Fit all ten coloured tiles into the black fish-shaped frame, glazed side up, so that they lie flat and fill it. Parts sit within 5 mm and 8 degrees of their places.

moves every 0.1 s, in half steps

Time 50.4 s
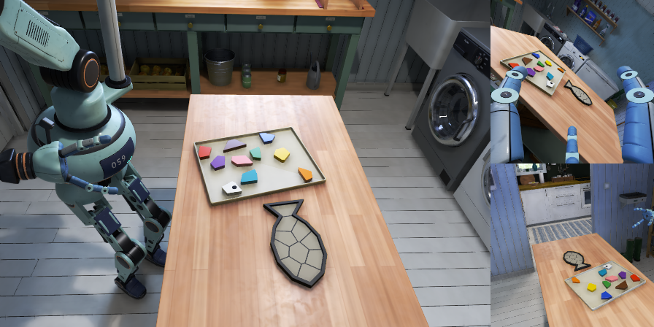C544 R420639399592513536538487408142t500418647i571541647m429541647e377550405

hold
B501499501
B503495505
B506491511
B508486516
B511481520
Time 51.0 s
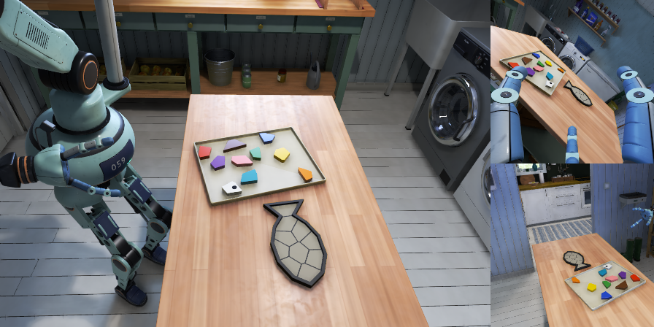C544 R423639396591513538540487409142t500418647i571541647m429541647e379550401

B514477525
B517474529
B518471532
B520469535
B522466539
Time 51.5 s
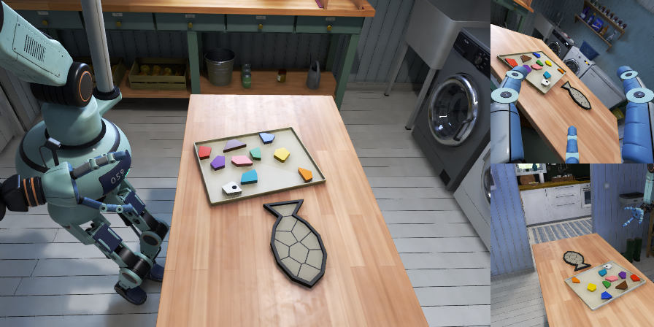C544 R432639384586513548550487414142t500418647i571541647m429541647e388550384

B523465540
B523464541
B524463542
B524463542
B523465540
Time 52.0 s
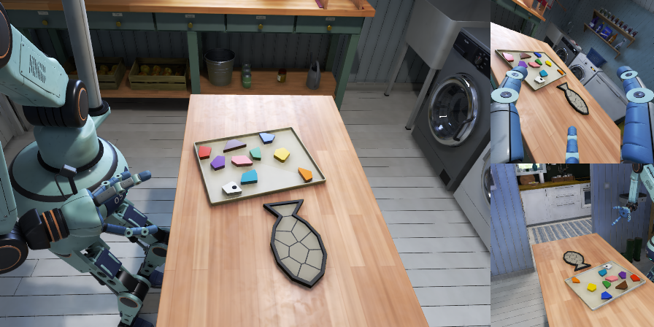C544 R446639371579513560561487422142t500418647i571541647m429541647e404550363

B522466539
B521467537
B519469534
B517473531
B515477527
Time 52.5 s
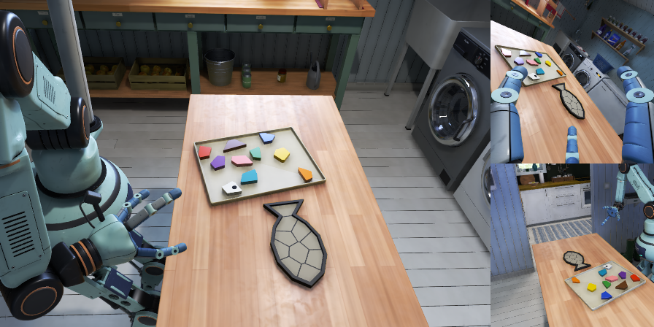C544 R463639358569513571573487432142t500418647i571541647m429541647e421550346

B513480522
B510484518
B507488513
B504493508
hold
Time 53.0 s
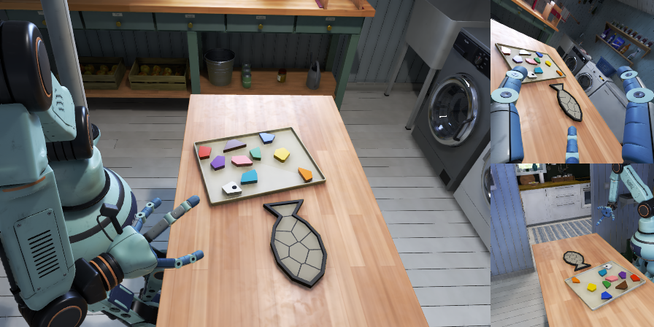C544 R470639354564513575577487437142t500418647i571541647m429541647e429550339

hold
hold
hold
hold
hold
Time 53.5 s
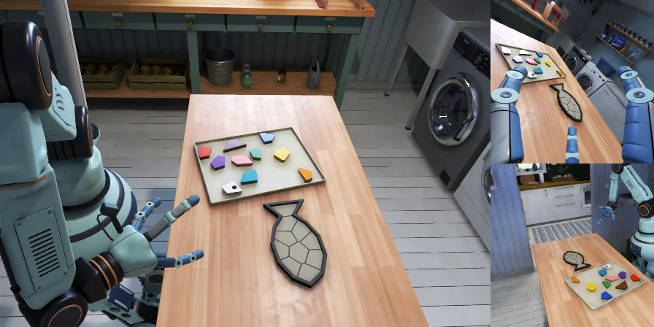C544 R470639354564513575577487437142t500418647i571541647m429541647e429550340

hold
R502500504499498502500t500507500i494497500m506497500
R505502512493498505500t500512500i490494500m510494500
R512504529484494510500t500511500i490494500m510494500
R519506545477488515500t500509499i491495499m509495499
R526510559472482521500t500506500i491495500m509495500
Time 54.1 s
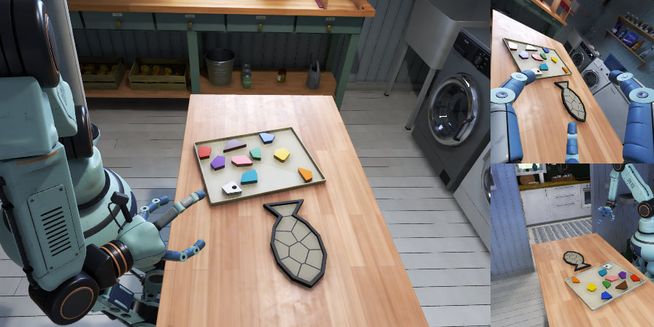C544 R473640360559526577581486443120t500432647i559534647m441534647e431545347

R529512567466478524500t500505500i490495500m510495500
R531512571466476524500t500505500i490494500m510494500
R530512573468476522500t500507500i490494500m510494500
R530514573469476521500t500508500i490494500m510494500
R531514571470476519500t500508500i490494500m510494500
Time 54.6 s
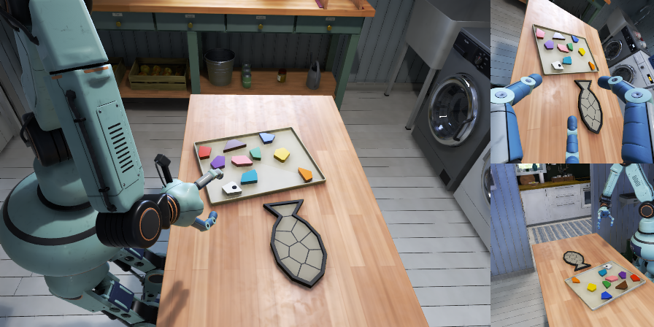C544 R480645379533558574593491466090t500442647i544525647m456525647e434535372

R530514573473474519500t500508500i490494500m510494500
R530516573476474516500t500509500i490494500m510494500
R530518576477474515500t500509500i489494500m511494500
R530518576478474513500t500511500i495497500m505497500
R529518574481474510500t500512500i495497500m505497500
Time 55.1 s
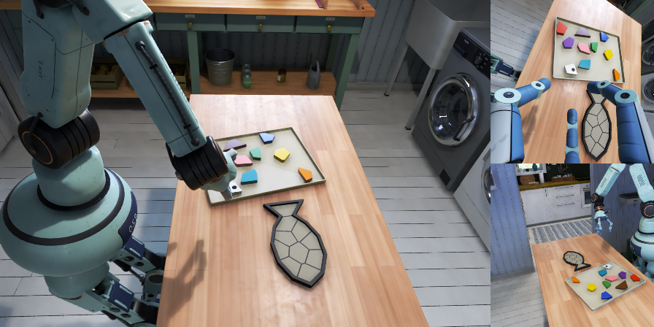C544 R488650399505578562600501491059t500456647i529517647m471517647e437533385

R529520574482476508500t500512500i497498500m503498500
R527522576482476506500t500502499i495497499m505497499
R527522576482476503500t500510497i485491494m515491494
R527524579483476501500t500504499i496497498m504498498
R526524580484476500500t500512497i490494496m510494496
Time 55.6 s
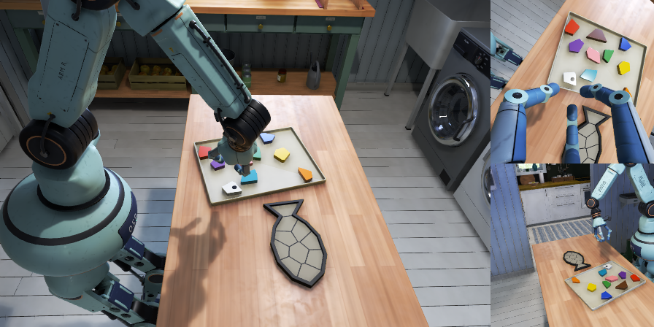C544 R494655417489587549599506512034t500469645i519511644m481511644e445537394

R526526580484476497500t500500502i508505503m492504503
R526526580484478494500t500498502
R526526580485478493500m492505503
R525526579485478490500
R523528580485478487500
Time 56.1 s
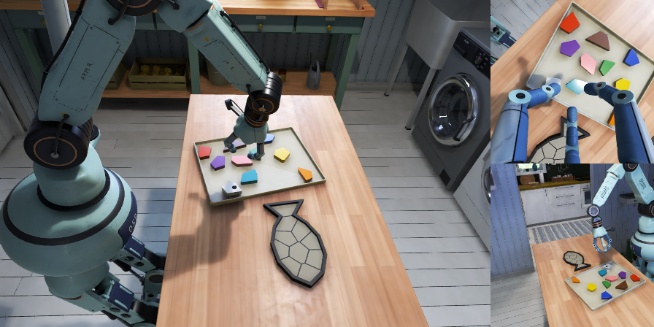C544 R502663438483593531594506532043t500470647i526515646m475514646e454542406

R525530582485476487500
R523530580485476487500
R523530580485478484500
R523528580483478483500
R523530580483478483500
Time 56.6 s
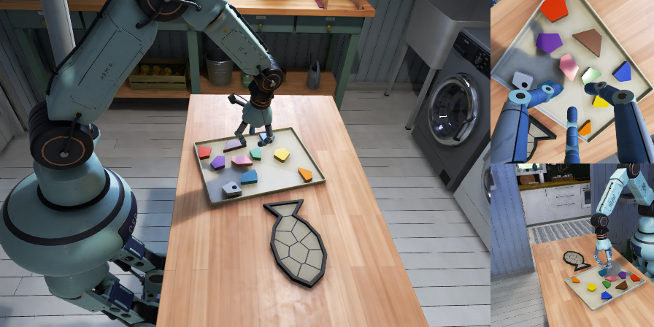C544 R509672461492599511584501554044t500470647i526515646m474515646e459551422

R521528573483480486500
R516522561486482488500
R512514542492488491500
R507508519497494495500
hold
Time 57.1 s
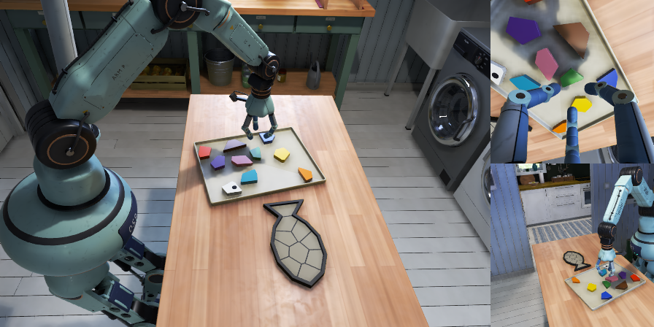C544 R514677475500600500576500565044t500470647i526515646m474515646e462559434

R499500502
hold
hold
R499502502
R497504503
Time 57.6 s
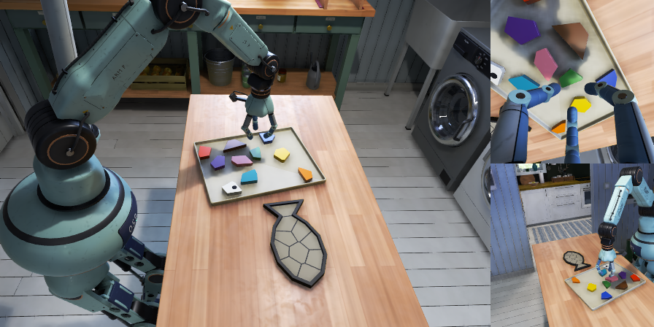C544 R514677475500600500576500565044t500470647i526515646m474515646e461559434

R496514507
R494526510
R496540507
R497550503
R500554500
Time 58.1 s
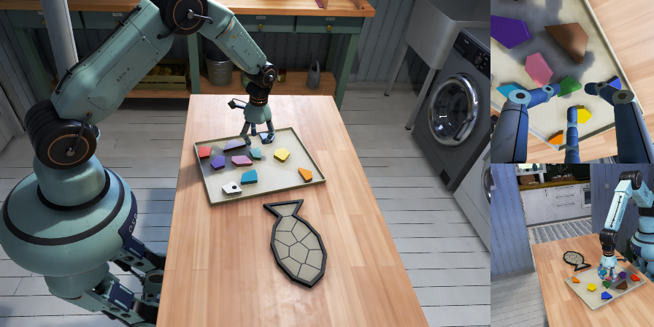C544 R512687477500600500576500565044t500470647i526515646m474515646e464563437

R500554500
R500548500
R500540500
R500526500
R500514500
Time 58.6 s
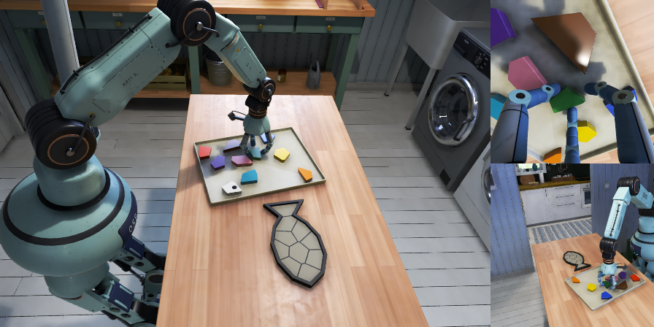C544 R512697477500600500576500565044t500470647i526515646m474515646e468570440

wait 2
R500500500
hold
R501500498
R502500491
R502500486
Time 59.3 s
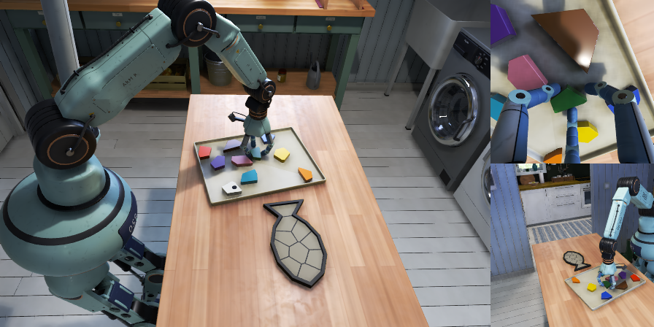C544 R513698476500600500576500565044t500470647i526515646m474515646e468570440

R502500488
hold
hold
hold
Rt500505500i496498500m504498500
hold
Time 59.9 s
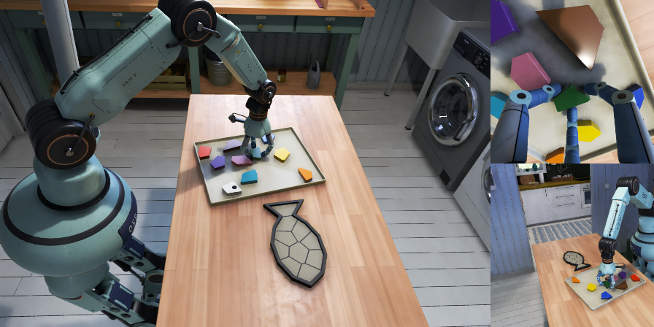C544 R513698475500600500576500565040t500473647i525514647m476514647e468570439

Rt500505500i496498500m504497500
Rt500501500i496497500m500499500
Ri496497500
Rt500502499i499499499m502499499
Rt500506498i496498498m507496498
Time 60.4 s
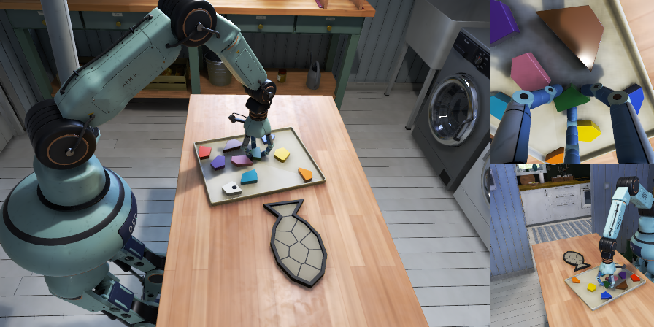C544 R513697475500600500576500565036t500474647i521512647m476514647e468570439

Rt500508497i493496497m510495496
R500496500
R500492500i493496497m508494497
R500478500t500507498
R500460500i493496497
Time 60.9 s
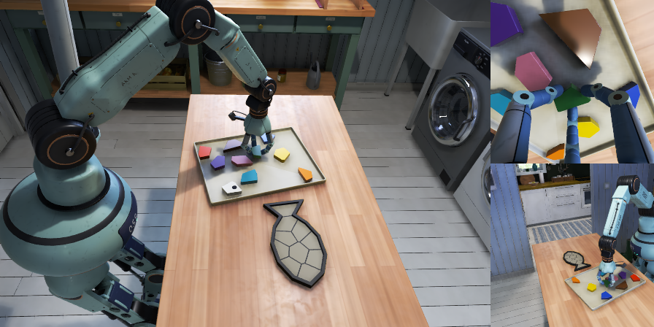C544 R513694475500600500576500565034t500476647i521512646m478513647e467568438

R501450496498502499500i493496497m509494496
R503450484498510499500m509493496
R509462458500528500500t500508497i492495497m510493496
R517480425500550500500t500509496i491495496m511492495
R526492396500568500500
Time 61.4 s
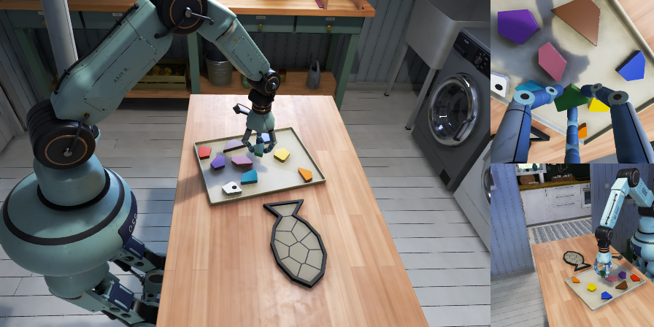C544 R516685463501600500591499542033t500476646i520512646m478513646e465560431

R529498380500580500500
R529500370500586500500t500509497
R529500367500588500500
R529500367500588500500
R531500368500588500500
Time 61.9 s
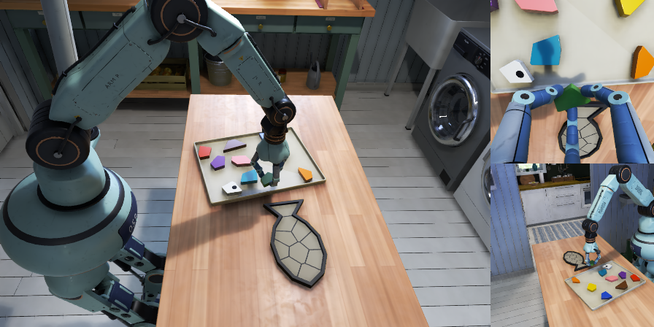C544 R523685428501600501593500462033t500476646i520512646m478513646e468556414

R529500370499588502500
R529500370497588500500
R529502370498586499500
R528506369498586499500
R529510370498586499500
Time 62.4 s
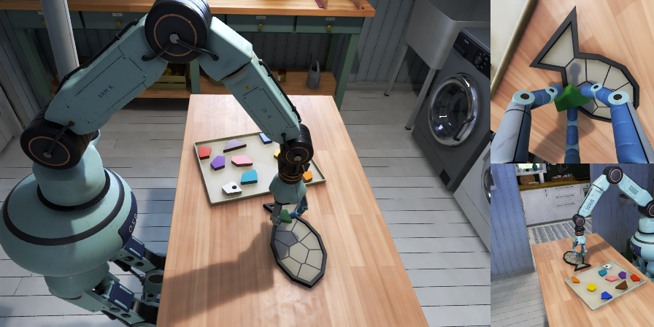C544 R530685396501600500543500410033t500476646i520512646m478513646e472558396

R531514368500588500500
R526516380500580500500
R522516400498568499500
R514512431497546500500
R508508462497524500500
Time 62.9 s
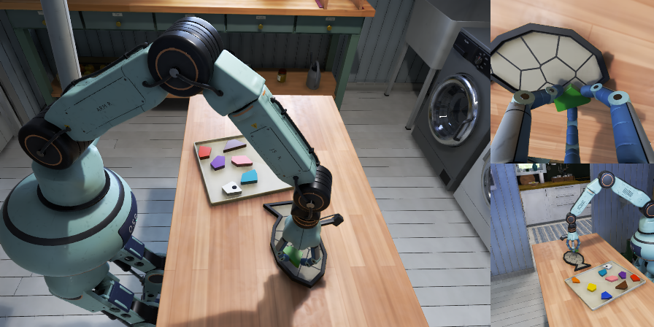C544 R536689366500600500475500403033t500476646i520512646m478513646e476565382

R505502485498510499500
hold
R500500500
hold
hold
R499502502496496505500
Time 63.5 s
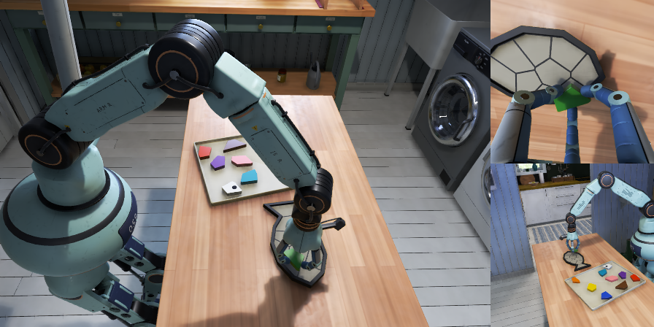C544 R537690365501600499473500404033t500476646i520512646m478513646e476566381

R499506502495494509500
R499514502495494509500
R499520502496494507500
R499524502
R499522502
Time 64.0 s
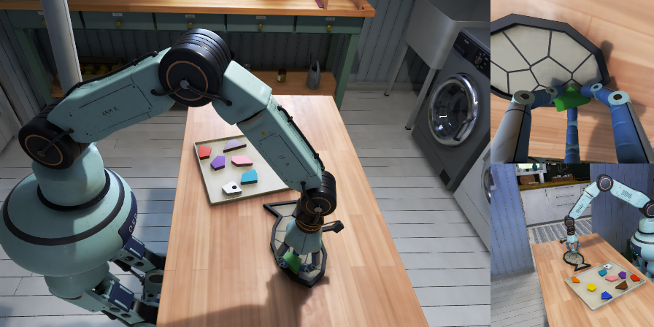C544 R536694365494600496478495403033t500476646i520512646m478513646e480570382

R500516500
R500508500
R500504500
hold
hold
Rt500505499i496497499m506496498
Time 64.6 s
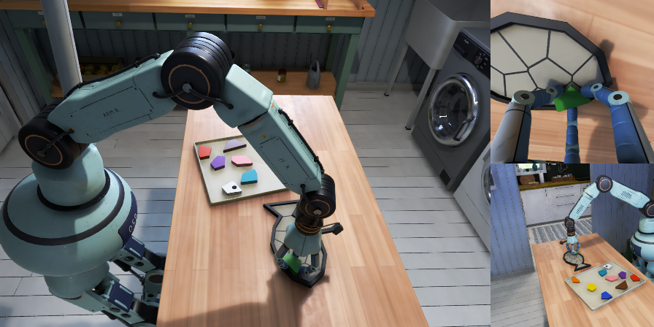C544 R536696365494600496478495403033t500476647i520512646m478513646e480571382

R500500500t500501500i499500500m501500500
R500496500t500498500i502501500m498501500
R500490500t500496500i503502500m496502500
R500474500t500494500i505503500m495503500
R499460502t500495499i505503500m496502500
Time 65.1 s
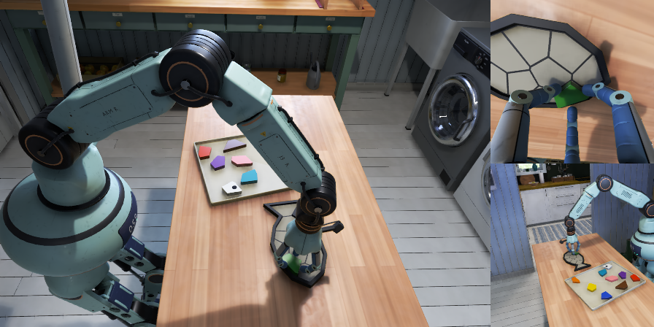C544 R536693365494600496478495403042t500471647i523514646m474515647e479570382

R494456508m499501500
R485460521t500499500
R470474545501502498500
R453490570
R439496593501500498500
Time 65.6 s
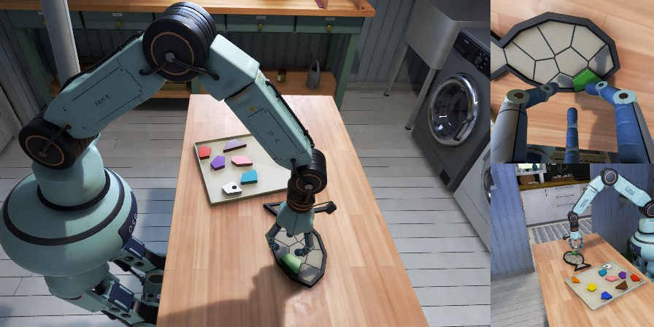C544 R530685375496600496477495403047t500468647i527516646m473516647e473560387

R431498602503500497500
R429500605
R428502606503502500500
R430504606503502500500
R430506606503502497500
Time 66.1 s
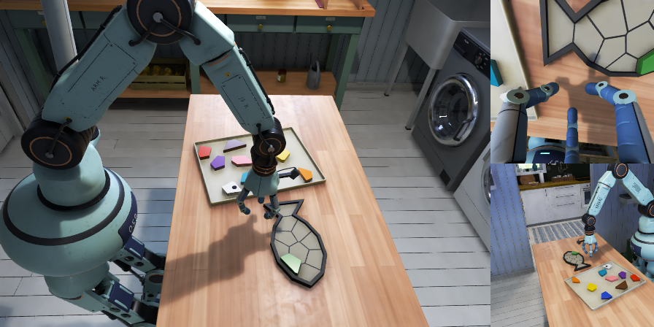C544 R511685403498600498476497403047t500468647i527516646m473516647e464550401

R430510603
R431512602504500498500
R441514591
R453512570
R472508542501502498500
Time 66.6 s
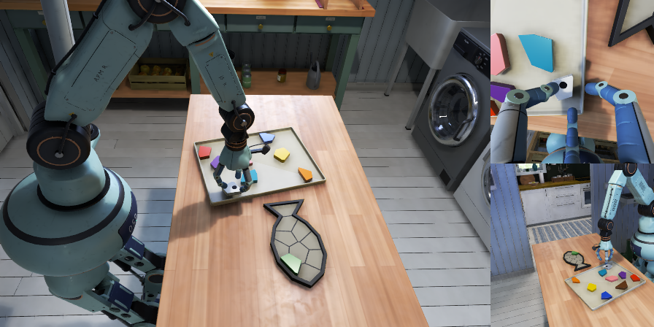C544 R496688427500600499476499403047t500468647i527516646m473516647e459548413

R486504520
R496502507
hold
hold
hold
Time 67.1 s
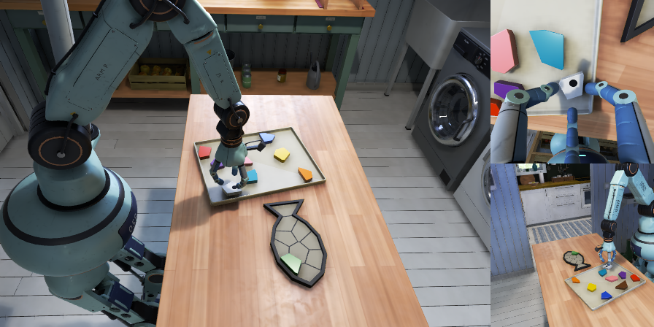C544 R493689431501600500475500403047t500468647i527516646m473516647e458548415

R500504500t500495500i505503501m495502500
R499508502
R500518503m496502500
R500528503i502501500
R500530500502500501500
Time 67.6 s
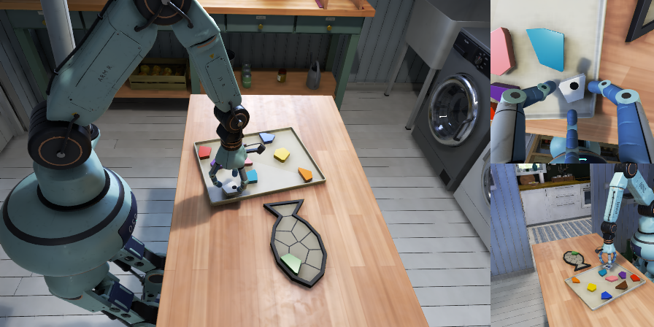C544 R493692431501600500475500403057t500463647i532519647m468518647e461550416

R500526500
R500518500
hold
R500502503
R499502504
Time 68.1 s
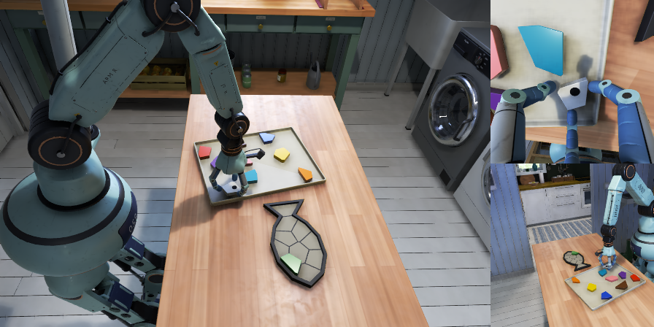C544 R493696432500600500475500403058t500463647i532519647m468518647e464553417

R499504504
R499506504
hold
R499502502
hold
hold
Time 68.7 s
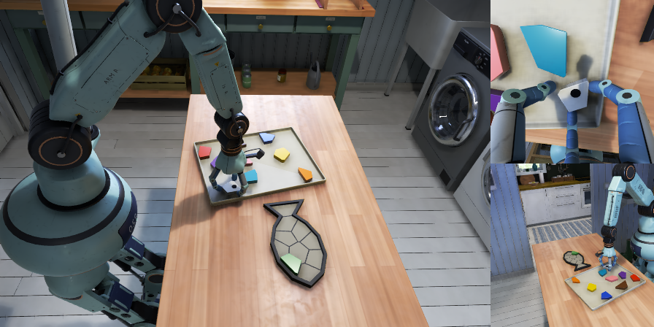C544 R493697433500600500475500403058t500463647i532519647m468518647e464554418

Rt500506500i495497500m504498500
hold
Rt500506500i495497500m505498500
Ri498499500m501499500
Rt500504498i495497498m504497498
Rt500507498i491494497m509495497
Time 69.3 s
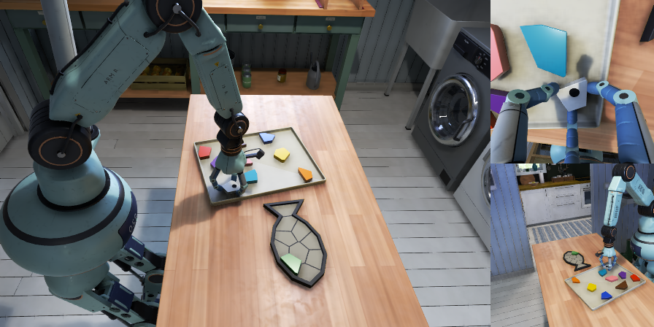C544 R493697433500600500475500403049t500469647i528517647m471517646e464554418

Rt500509497i488492496m512493496
R500494500
R500486500t500509497i489493496
R500470500
R501454498
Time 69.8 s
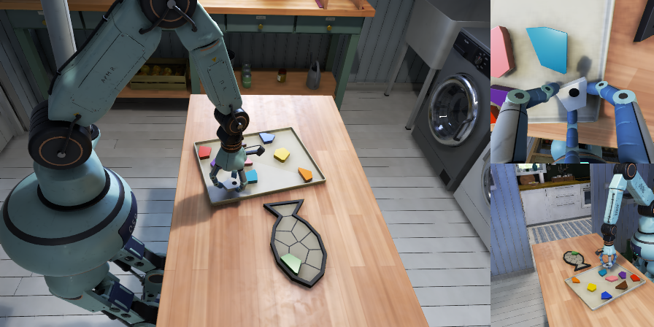C544 R493693433500600500475500403047t500469647i527516647m472516646e462551417

R506450490500498500500
R517456477500494500500
R537470450500490500500
R559486422500484500500
R576496399500482500500
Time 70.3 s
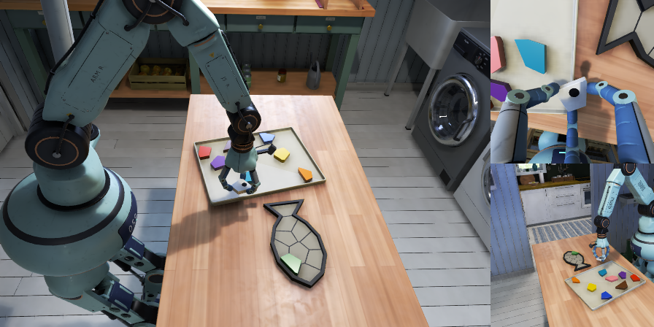C544 R502685419500600501484501401047t500469647i527516647m472516646e459547409

R582500389500480500500
R584500383498478499500
R586502381498476499500
R586504384498476499500
R586508384497478500500
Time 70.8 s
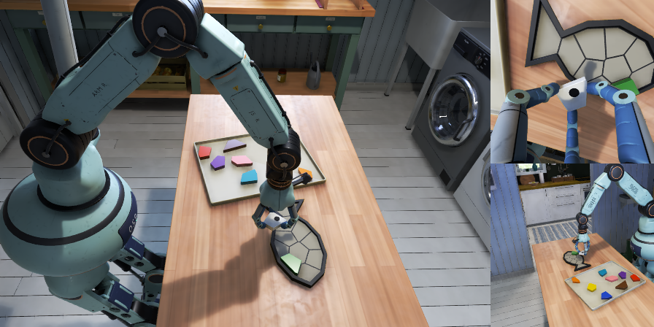C544 R525685388500600501505501400047t500469647i527516647m472516646e469554394

R586512384497478500500
R582516389498478499500
R572518401498480499500
R558516423498484499500m510493497
R535510453498490499500
